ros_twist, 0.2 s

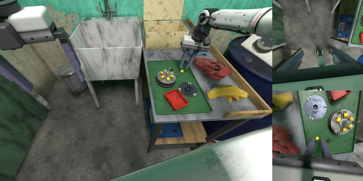R 582 -448 56, 4 5 -100, 46 89 7, 28. L 419 135 259, 0 0 -100, 0 -100 0, 128. Camera 143 -21 489, 60 -18 -78, -28 -96 0

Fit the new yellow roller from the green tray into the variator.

right_twist: {linear: {x: 0.006, y: 0.005, z: -0.012}, angular: {x: -0.16, y: 0.15, z: -0.53}}
right_gripper: {position: 0.028}
left_twist: {linear: {x: 0.000, y: 0.000, z: 0.000}, angular: {x: 0.00, y: 0.00, z: 0.00}}
left_gripper: {position: 0.128}
